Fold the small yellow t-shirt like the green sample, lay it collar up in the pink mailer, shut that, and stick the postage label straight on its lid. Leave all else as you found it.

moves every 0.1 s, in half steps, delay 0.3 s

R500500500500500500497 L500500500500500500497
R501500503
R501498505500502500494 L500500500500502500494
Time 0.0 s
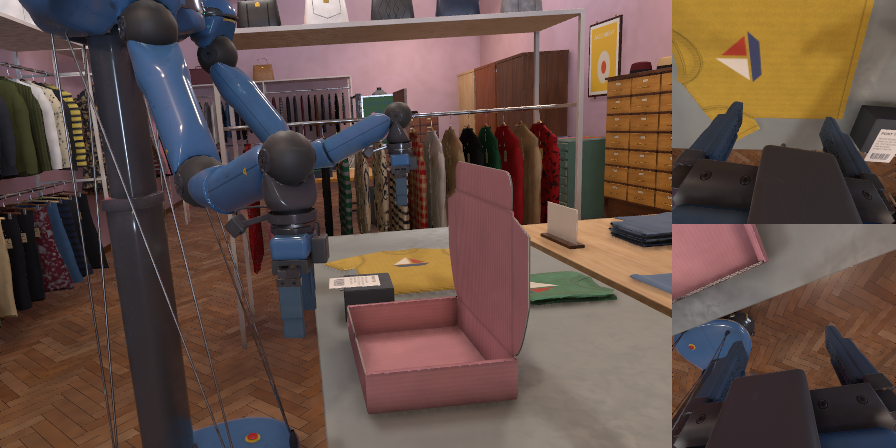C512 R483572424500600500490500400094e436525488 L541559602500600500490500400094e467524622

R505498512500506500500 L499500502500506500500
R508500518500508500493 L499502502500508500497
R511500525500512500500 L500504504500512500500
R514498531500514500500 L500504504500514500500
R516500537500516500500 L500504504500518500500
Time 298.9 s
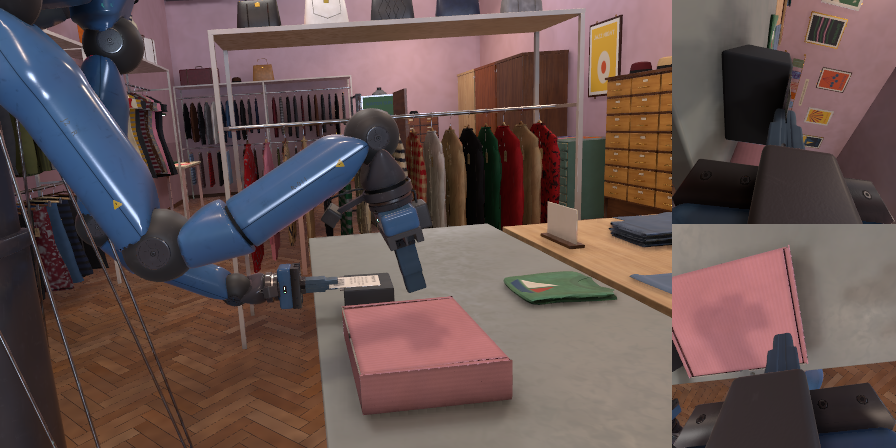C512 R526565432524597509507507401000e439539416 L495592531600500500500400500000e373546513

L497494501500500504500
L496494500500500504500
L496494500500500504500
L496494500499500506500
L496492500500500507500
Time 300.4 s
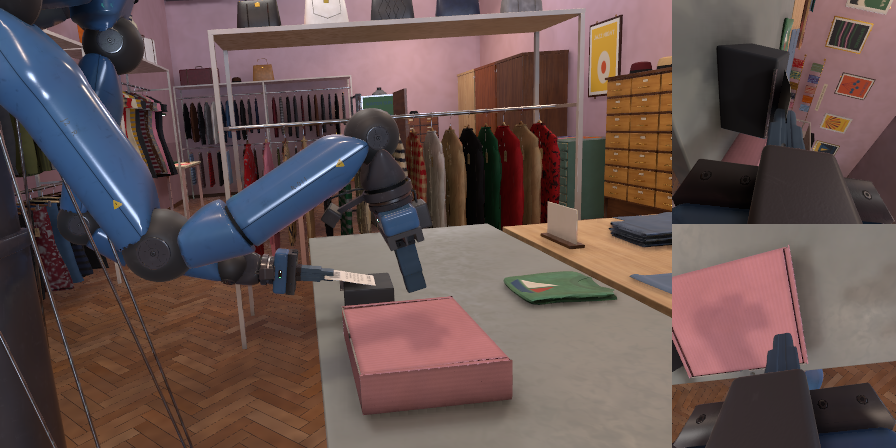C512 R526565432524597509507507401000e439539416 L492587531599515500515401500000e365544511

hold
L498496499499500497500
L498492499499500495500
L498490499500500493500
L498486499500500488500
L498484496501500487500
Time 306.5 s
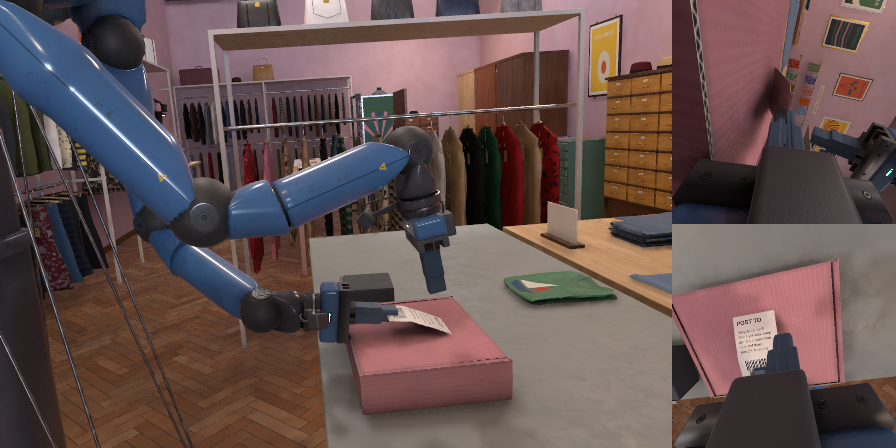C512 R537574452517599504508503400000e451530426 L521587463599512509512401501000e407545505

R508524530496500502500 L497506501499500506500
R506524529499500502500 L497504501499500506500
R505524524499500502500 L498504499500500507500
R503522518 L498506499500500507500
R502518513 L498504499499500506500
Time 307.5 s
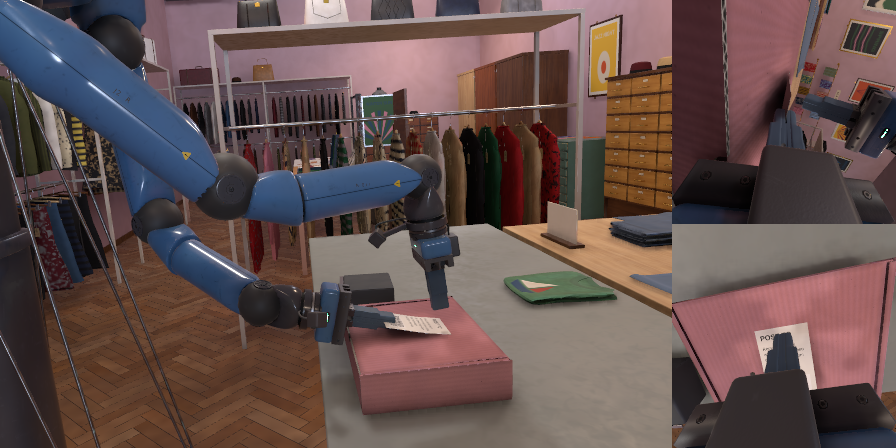C512 R540586464513599501508500400000e458523434 L519590463597524508524403502000e406546506

R499508502
R500502500
R500500500
hold
R500500500499500502500
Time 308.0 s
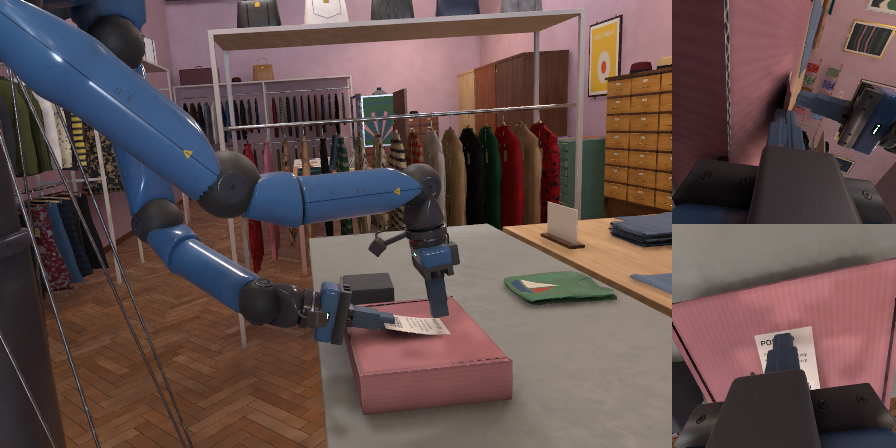C512 R540589465513599501508500400000e459522434 L519590463596525508525403502000e405546506

hold
R500498500
hold
hold
hold
hold
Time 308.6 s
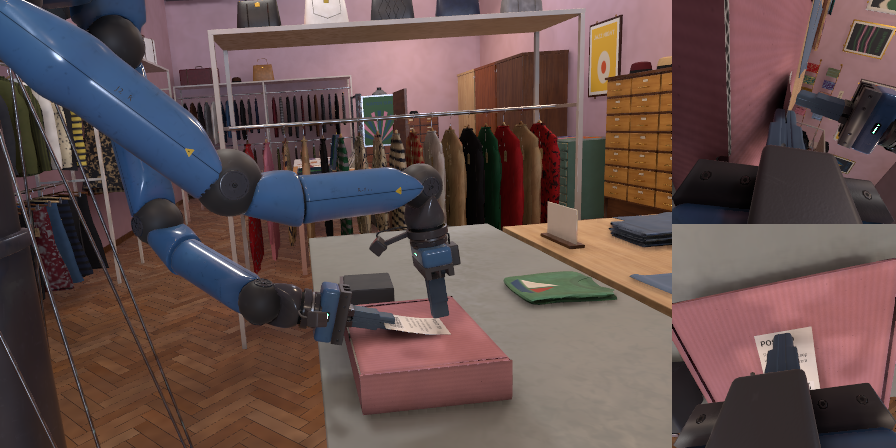C512 R540589465512599501508500400000e460521435 L519590463596525508525403502000e405546506

R497500501
hold
R499498502
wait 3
R502502501
R504504500
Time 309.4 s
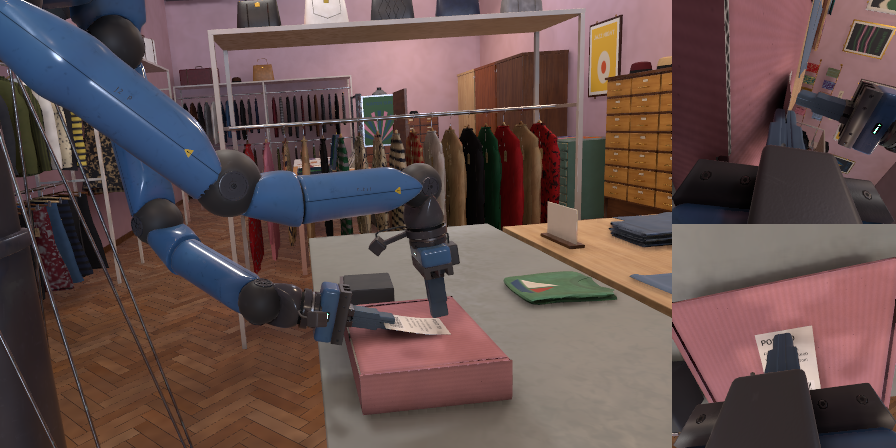C512 R540589465512599501508500400000e459522435 L519590463596525508525403502000e405546506

R507506500501498498500
R510508499
R509510501
R509510501
R506510501
R503510499
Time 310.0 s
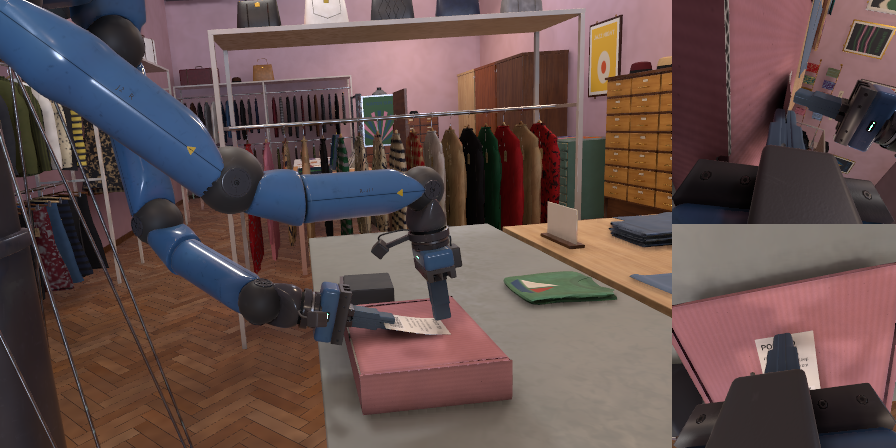C512 R541591465513599501509500400000e461520435 L519590463596525508525403502000e405546506

R502508501
R502506501
hold
hold
hold
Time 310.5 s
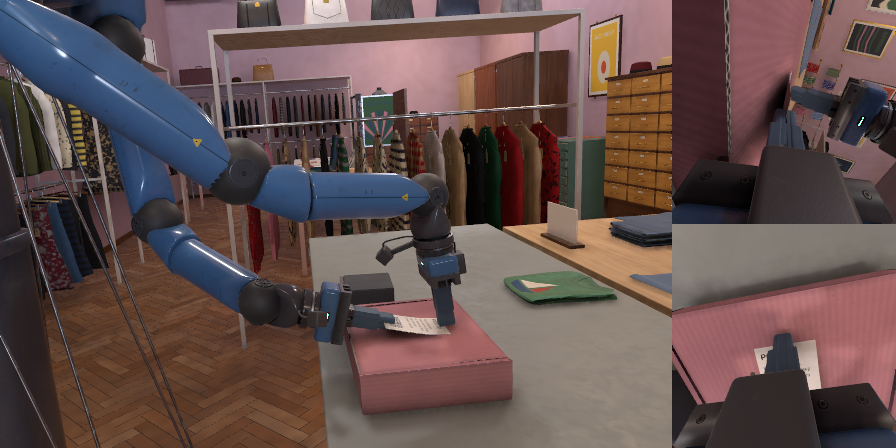C512 R543594465513599501509500400000e463517436 L519590463596525508525403502000e405546506

hold
R500502500
R500506500
hold
hold
hold
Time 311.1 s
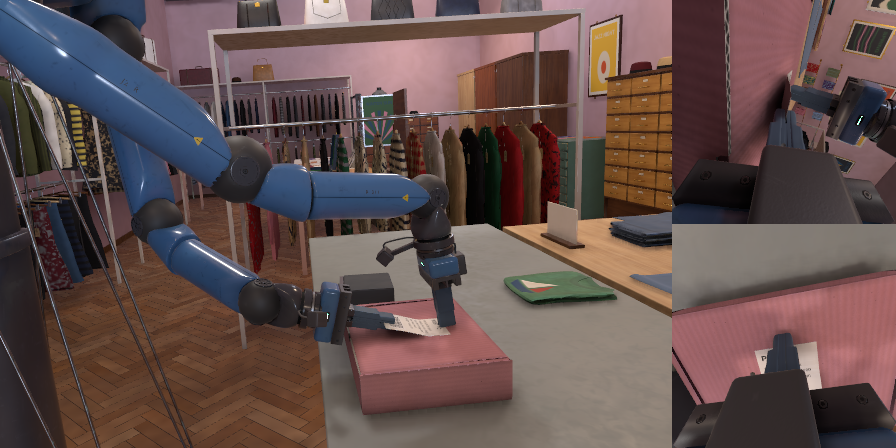C512 R543594465513599501509500400000e464517436 L519590463596525508525403502000e405546506

R501506498
hold
hold
hold
hold
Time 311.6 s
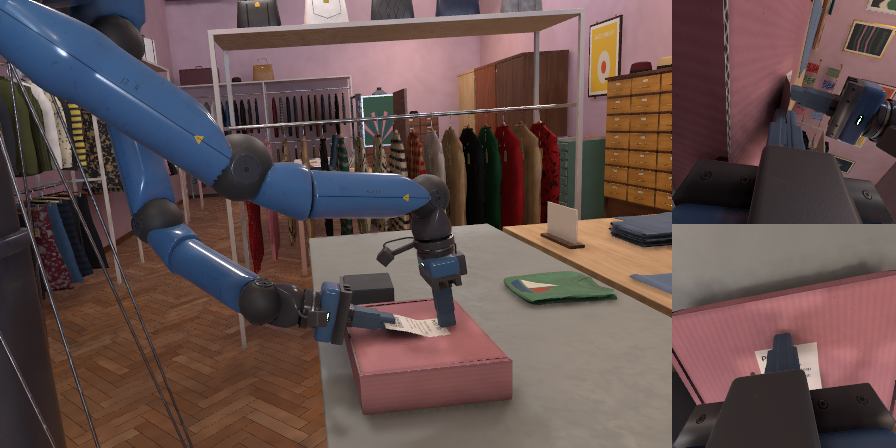C512 R543594465512599501509500400000e464516436 L519590463596525508525403502000e406546506

hold
L498498499500500500513
L498496499
L496494500
R500504500 L491494499
L485494498
L482494499
R498506499 L482494499
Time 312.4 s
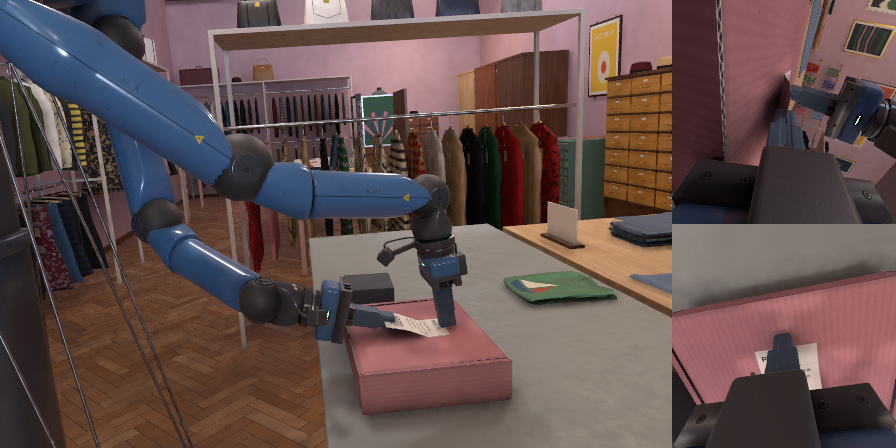C512 R543594465512599501509500400000e464516436 L519589463596525508525403502005e405546506

L479494500
L476496498
R500508500 L474496497500500500503
L473498498500502500503
L470502499501504503496
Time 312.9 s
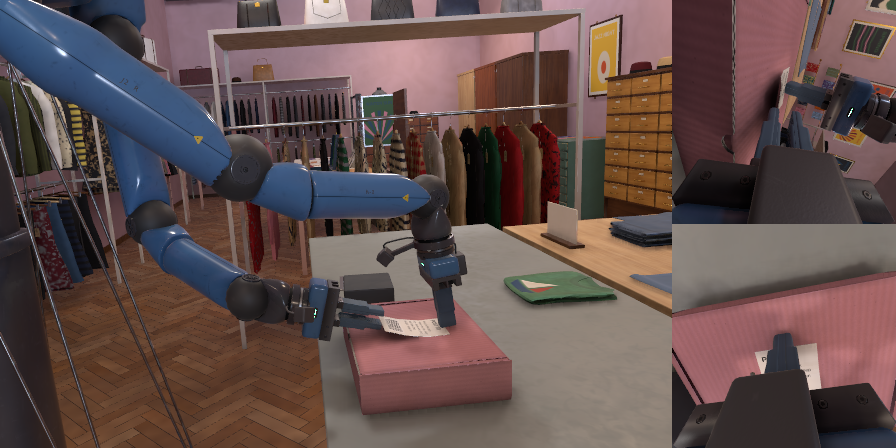C512 R543594465513599501509500400000e464516436 L513588463596525508525403502013e401547509

R498506499 L470502499500506504500
L470502499500508504492
L470504499500510504500
L470504499500510507500
L472504500500510507500
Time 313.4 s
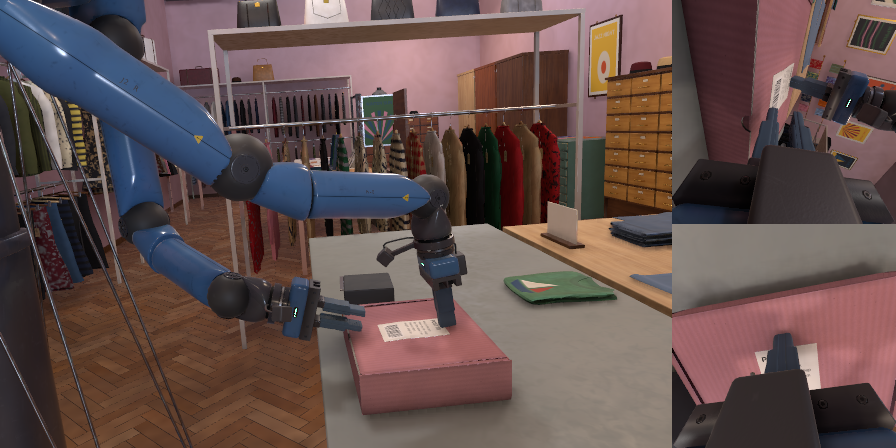C512 R543594465513599501509500400000e464516436 L505588462596527505527404501014e396548513

R500508500 L478506499500510504500
L483512502500510504500
L486516501500510507493
L488522500500510507500
L490526501500510504500
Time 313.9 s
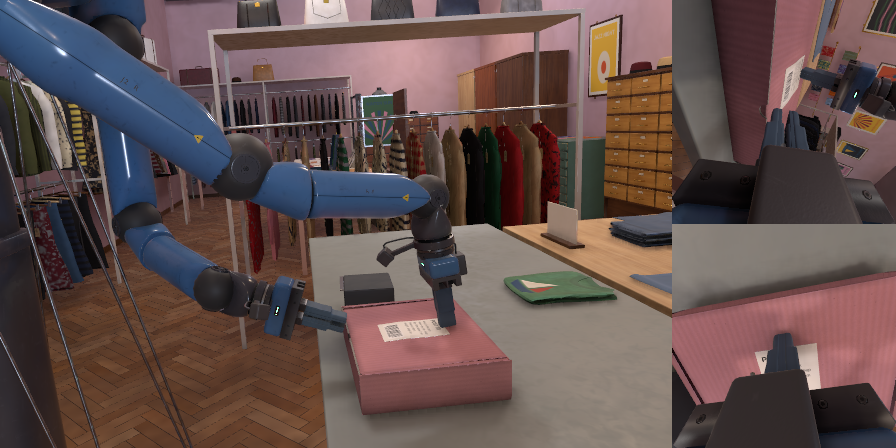C512 R543594465513599501509500400000e464516436 L497589462595532496532405498006e390548520

R498506499 L492530502500506504500
L496530500501504503500
L500528500
L504526500
L507522500
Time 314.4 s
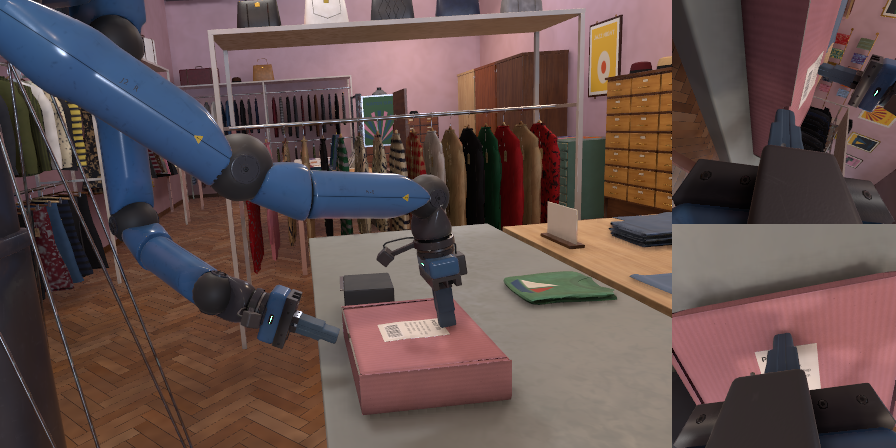C512 R543594465513599501509500400000e464516436 L494597462592537488537407495000e387548522

L509518501
L511510502
R500508500 L511504502
L509502501
R500506500 L509500501
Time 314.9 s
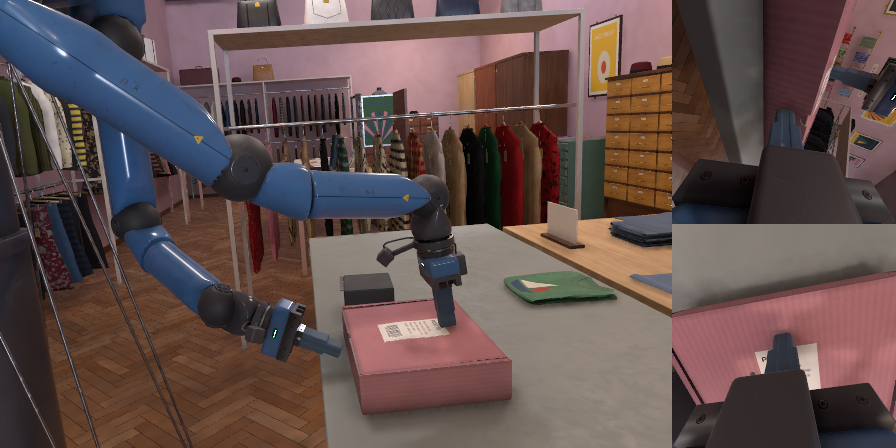C512 R543594465513599501509500400000e464516436 L496602462592537488537407495000e389548520

hold
hold
hold
hold
hold
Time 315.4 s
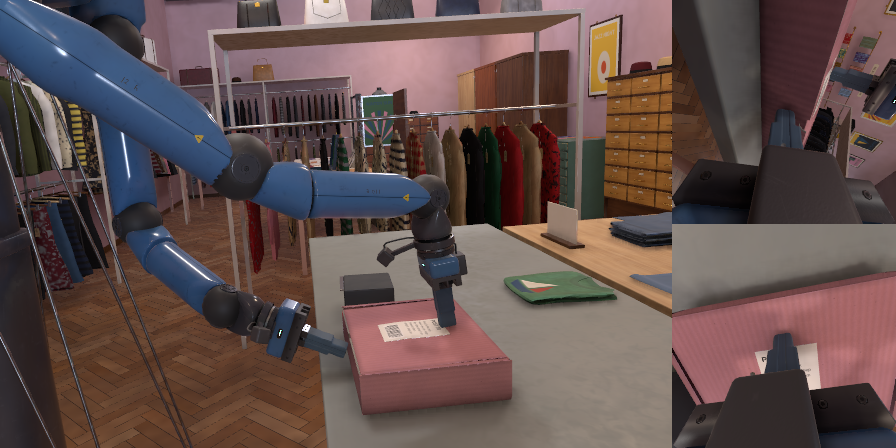C512 R543594465513599501509500400000e464516436 L498602462592537488537407495000e390548519

L502502501
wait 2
R497508498
R492508498 L503500499
R487508499
R485508498
R482508499
R480510498
R480510498
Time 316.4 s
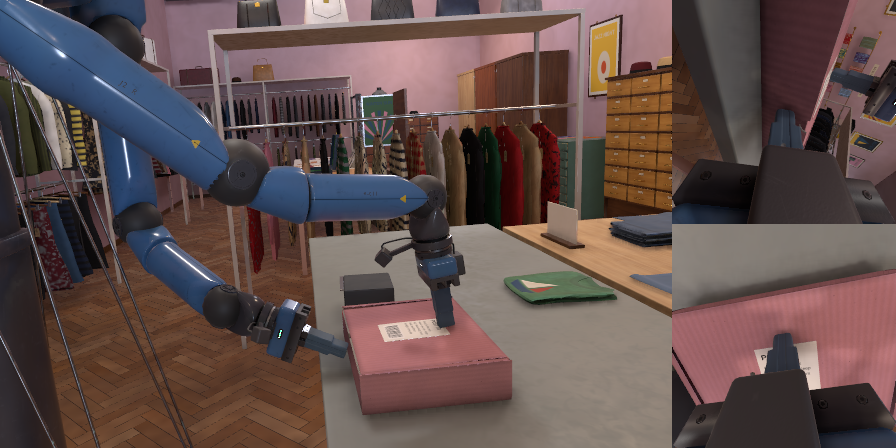C512 R542594465513599501509500400000e463518436 L498602462592537488537407495000e390548519

R480510498
R479510497
R479510497
R478512499
R478512499
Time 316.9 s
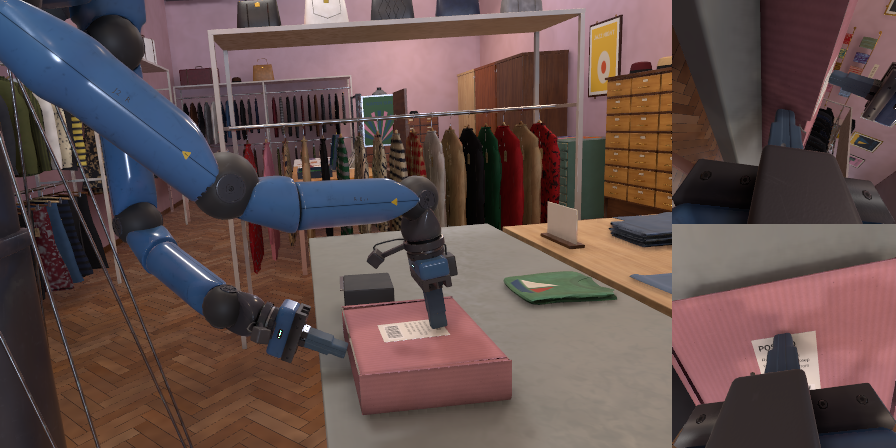C512 R539594465514599502509500400000e458522434 L498602462592537488537407495000e390548519

R476512498
R476512498
R476512498
R476512498
R476512498
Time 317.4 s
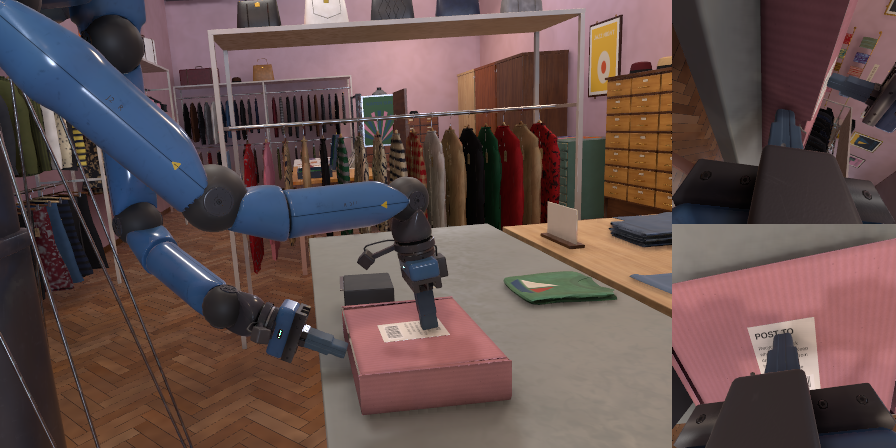C512 R535594465514599502509500400000e454527433 L498602462592537488537407495000e390548519

R476512498
R476512498
R476512498
R477512496
R477510496
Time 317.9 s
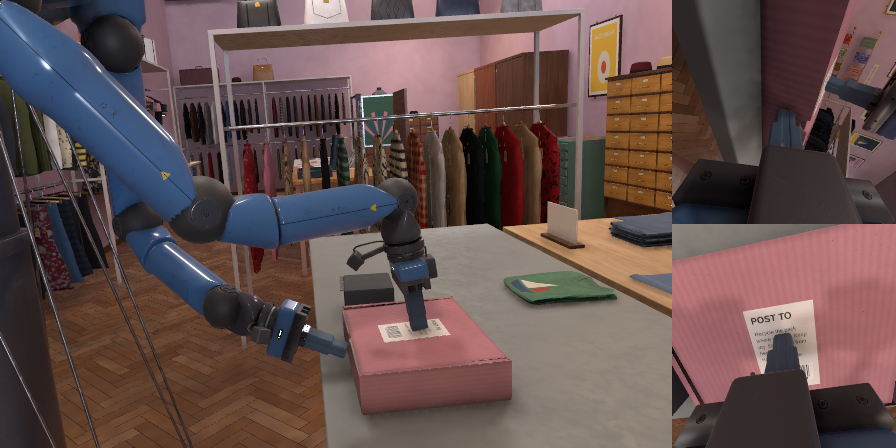C512 R530594464514599502509500400000e449530432 L498602462592537488537407495000e390548519

R477510496
R478510499
R478510499
R479510497
R479512497
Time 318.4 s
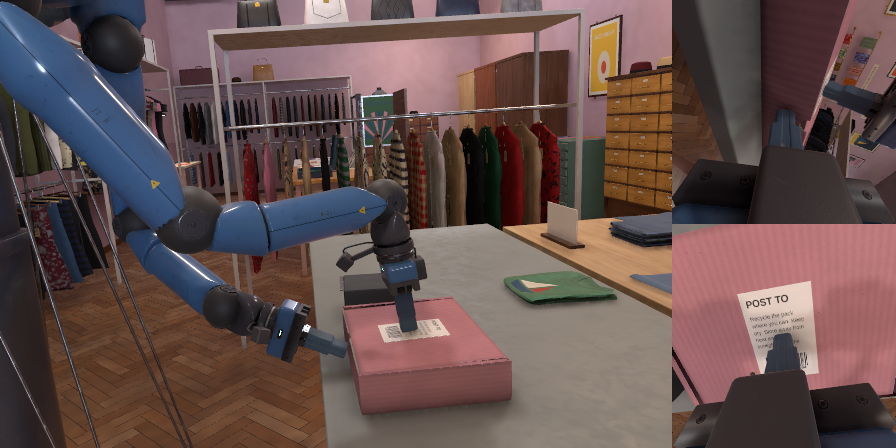C512 R526595464514599502509500400000e445533431 L498602462592537488537407495000e390548519

R480512498
R480510498
R480510498
R480510498
R482512499
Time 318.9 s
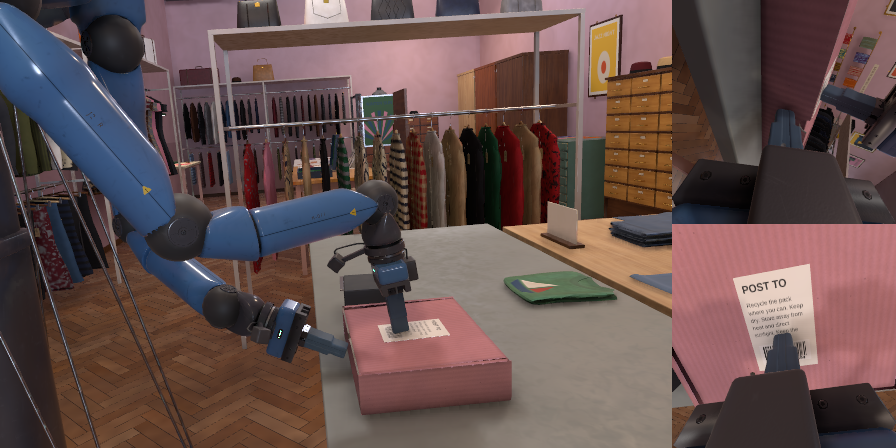C512 R522595463514599502509500400000e441536429 L498602462592537488537407495000e390548519

R485512498
hold
R492510498
hold
hold
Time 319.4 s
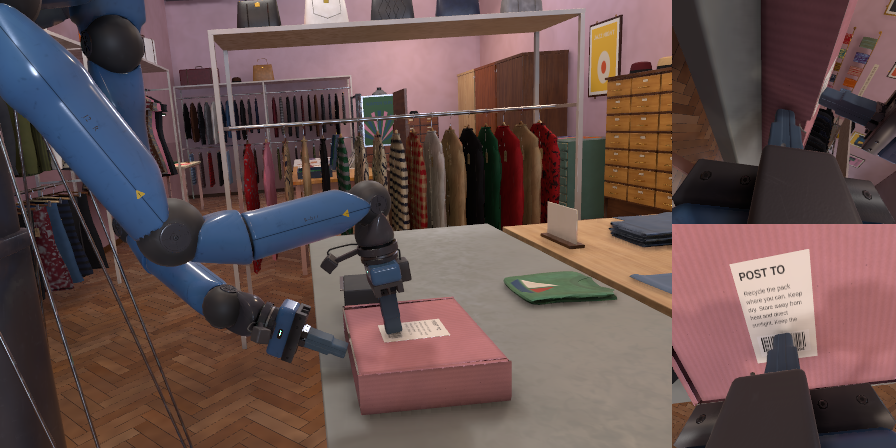C512 R519595463514599502509500400000e439537429 L498602462592537488537407495000e390548519

hold
R495506497
R497502498500502504500
R501498498
R504492500499502502512
R511488502499502502500
R518490501499500502524
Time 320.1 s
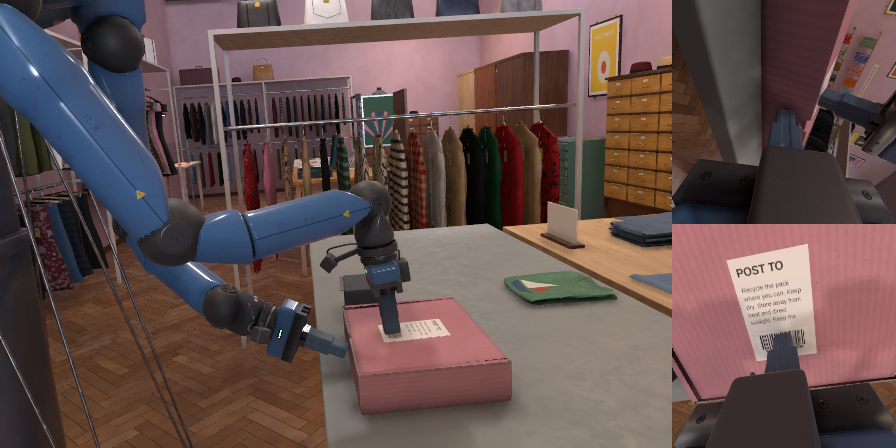C512 R519595463512599501508500400000e439537429 L498602462592537488537407495000e390548519

R527494502
R536494502500500500536
R540494503
R545496503501500498523
R543496502
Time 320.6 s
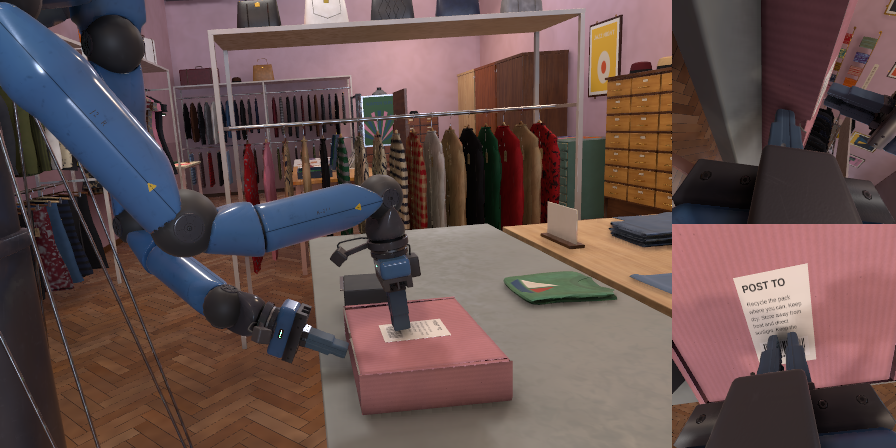C512 R524593463511599501508500400018e443534430 L498602462592537488537407495000e390548519

R538498502500500500500
R536500502
R533502503
R531504502
R530506501
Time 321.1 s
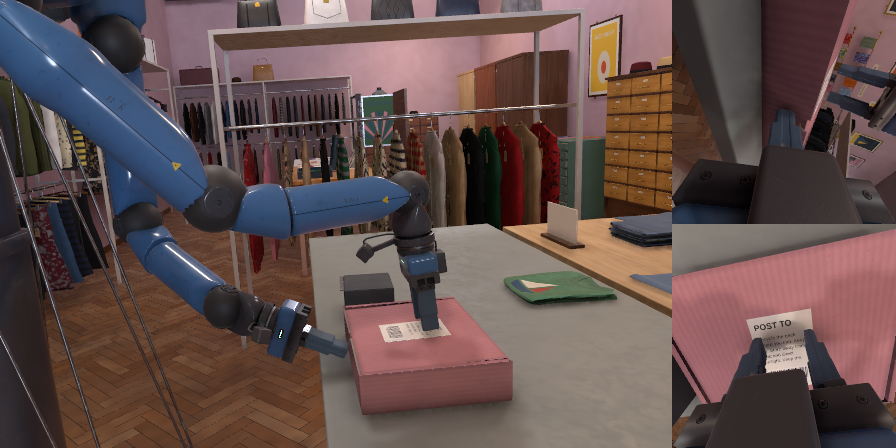C512 R535592464511599501508500400048e454527433 L498602462592537488537407495000e390548519

R525506501
R518506501
R507506500
R500508500
R500506500
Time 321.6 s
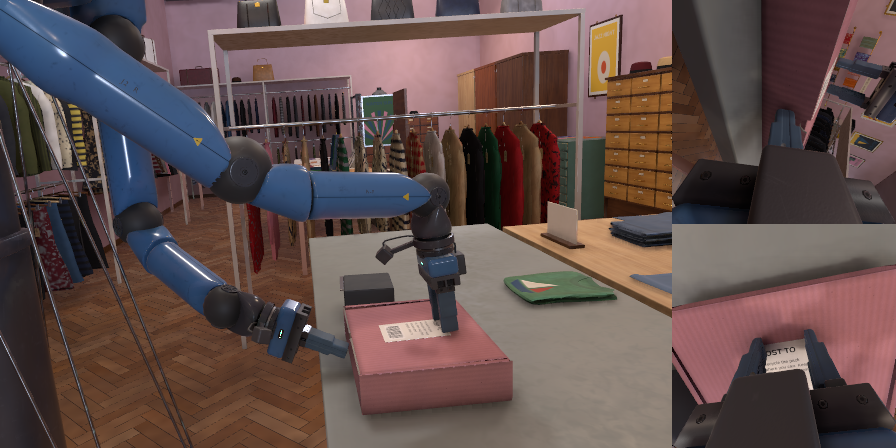C512 R543594464511599501508500400048e465516436 L498602462592537488537407495000e390548519

R500508500
hold
hold
hold
hold
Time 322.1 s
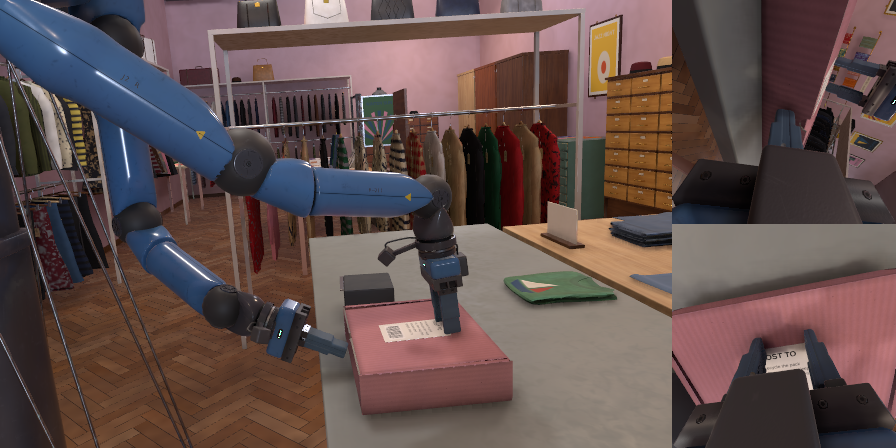C512 R543594464511599501508500400048e465515436 L498602462592537488537407495000e390548519

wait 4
R497506501
R491508499
R487508499
R482508499
R479508500
R478510499
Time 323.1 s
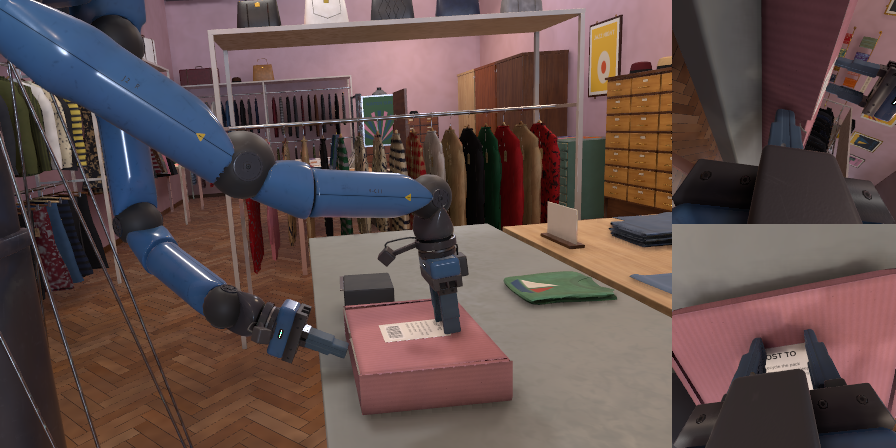C512 R543594464511599501508500400048e464516436 L498602462592537488537407495000e390548519

R479510497
R478510499
R478512499
R476512498
R474512497
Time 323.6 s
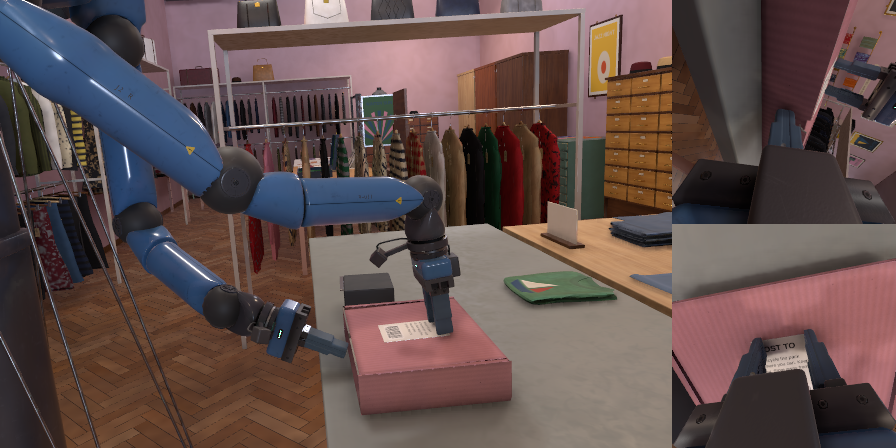C512 R539594464512599501508500400048e459522434 L498602462592537488537407495000e390548519

R471512497
R473512498
R473512498
R473514498
R471512497
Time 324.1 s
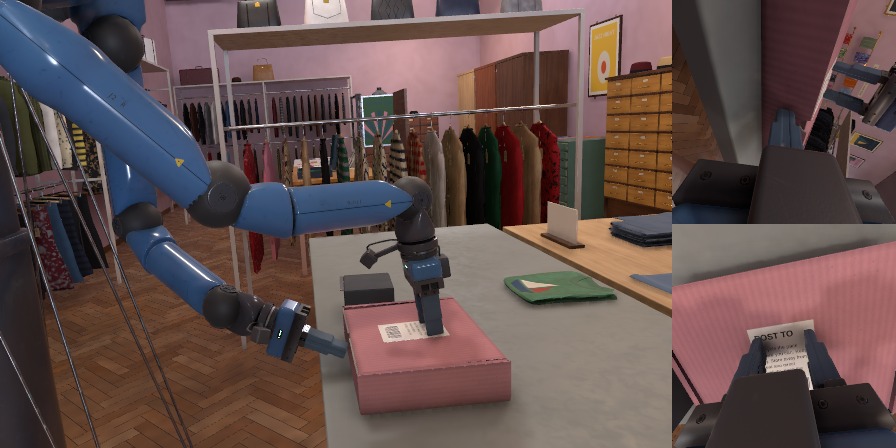C512 R535594464512599501508500400048e455526433 L498602462592537488537407495000e390548519

R471512497
R473512498
R473512498
R471512497
R474512497
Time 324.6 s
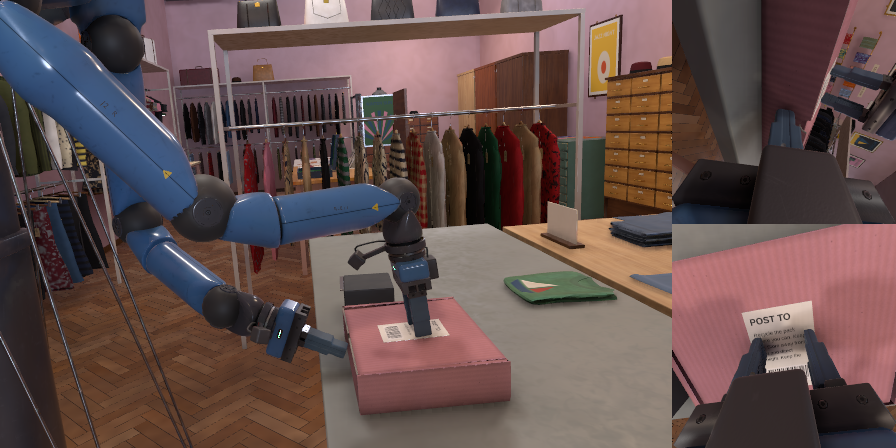C512 R530595464512599501508500400048e450530432 L498602462592537488537407495000e390548519

R474512497
R473512498
R473512498
R474512497
R476512498
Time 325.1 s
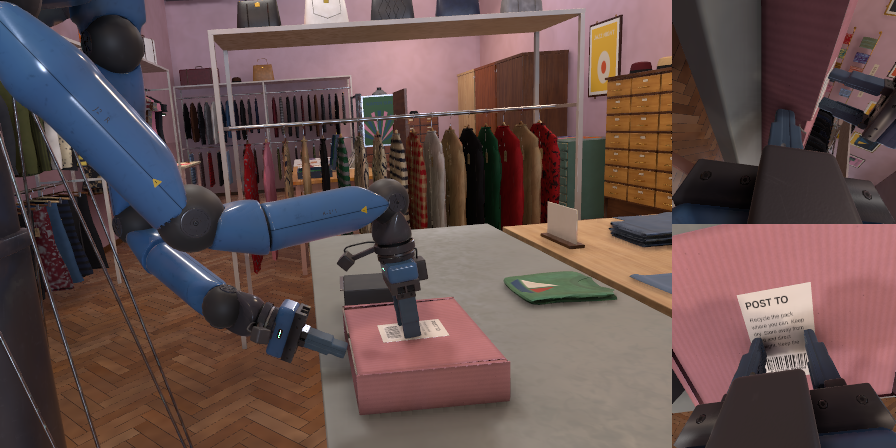C512 R526595463512599501508500400048e445533431 L498602462592537488537407495000e390548519

R476512498
R476512498
R479512497
R479512497
R480512498
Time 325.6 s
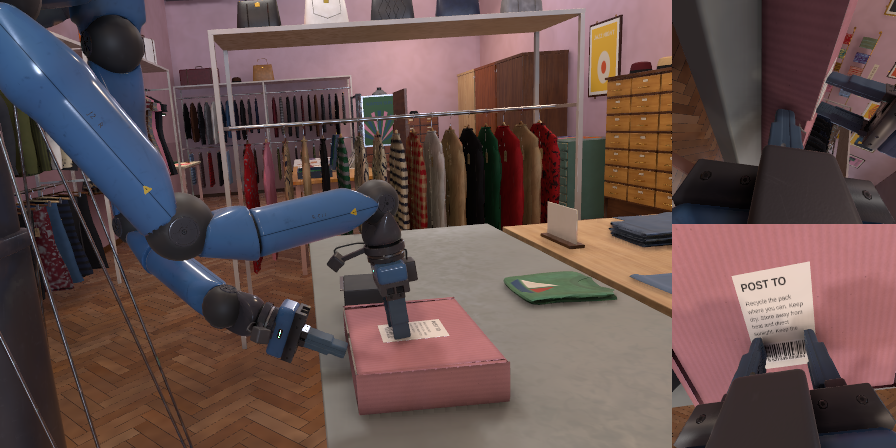C512 R521595463512599501508500400048e441536429 L498602462592537488537407495000e390548519

hold
hold
R494510499
hold
hold
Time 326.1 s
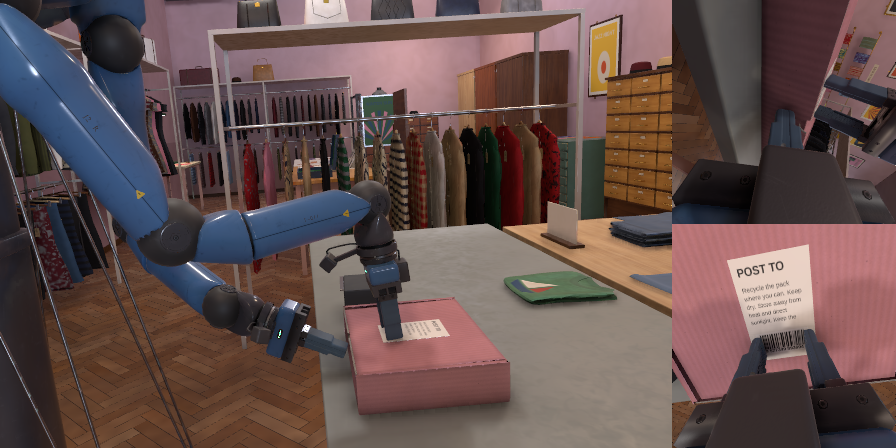C512 R518595463512599501508500400048e439537429 L498602462592537488537407495000e390548519

R494506499 L498500499
R494502499 L495498501
R497496498 L487494502499502502500
R497486498 L481492501
R498478499 L480490502
R498476499500500500506 L482488503500500500510
R499474495501500498500 L484486507500500500509
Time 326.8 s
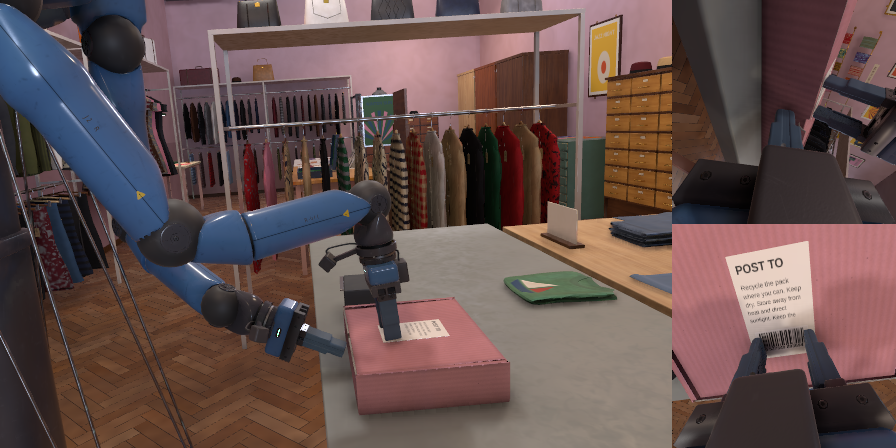C512 R518595463511599501508500400048e439537429 L496602463592538488537407495000e389548520

R498472487502500497511 L487482506501500498515
R496468475500500496500 L488476509
R493464464501500494517 L487470514499498497520
R491460456502500492500 L488464516499498495500
R490460450503500490510 L487462518499498495522
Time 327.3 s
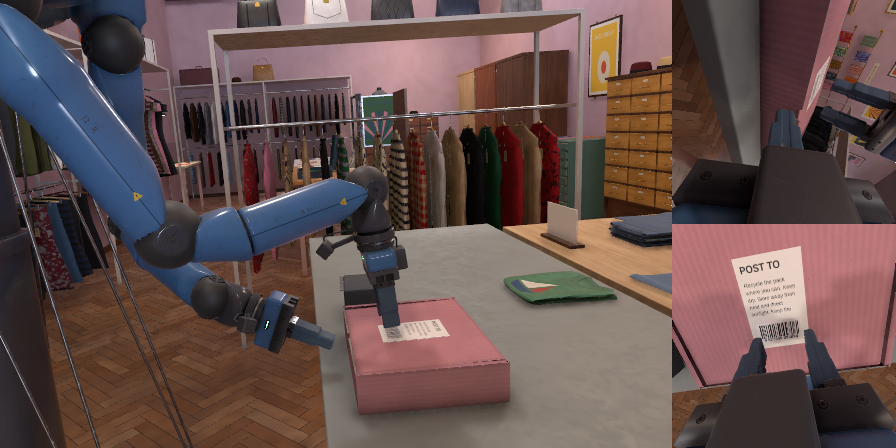C512 R517588461512599502508501400048e437538428 L492598464592537487537407495003e385547524

R489460447502500489500 L489462519500498496500
R488462445502500489505 L491464520500496496508
R488466445503502490500 L495466520500496496500
R487470446503502490504 L497466521499498495511
R485472447502500489500 L498468524499498495500
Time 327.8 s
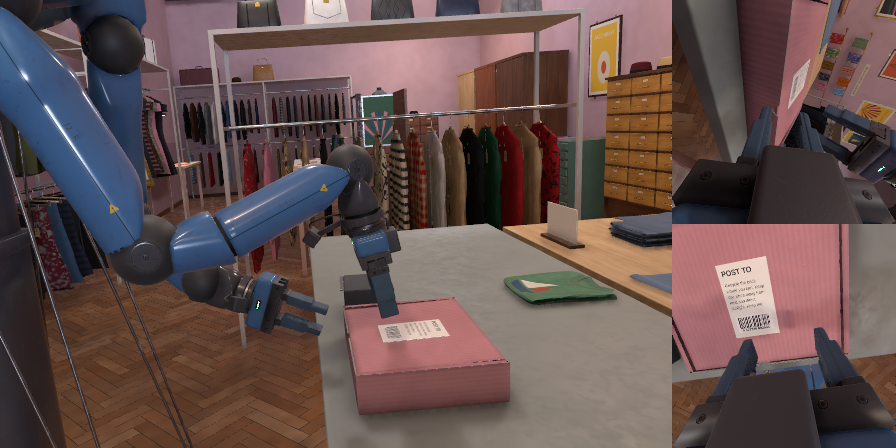C512 R515577449520598504508502400070e431542421 L488588468593534488534406496030e380546530

R481472445502500489504 L498470527500496496511
R478472439502500489500 L498470531500496496500
R474472434502500489504 L497470533500496496511
R471474435503502490500 L498472536499494495500
R472476437503502490504 L499474534499494495511
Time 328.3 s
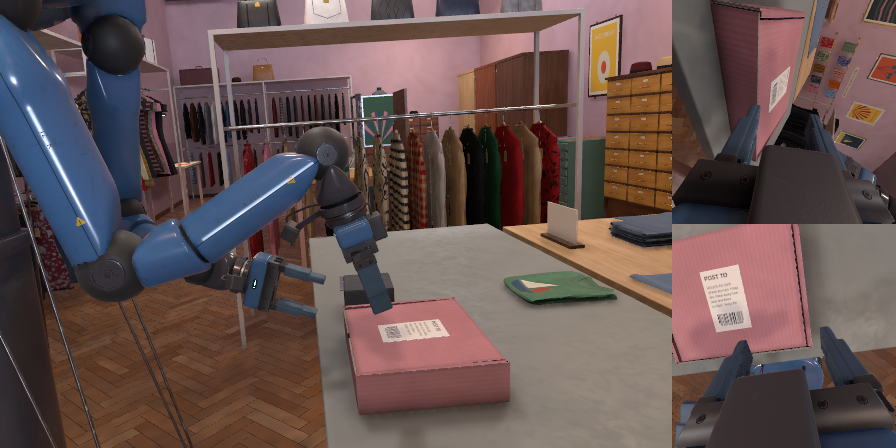C512 R511568434530595506508504400083e422545415 L487579475595530491530405497060e375545534

R476480442502500489500 L498474531500496496500
R478484450501500491503 L497480529500496496511
R483488465501500494500 L500486521
R490492478 L500490512501498498500
R495496488 L499494506501498498500
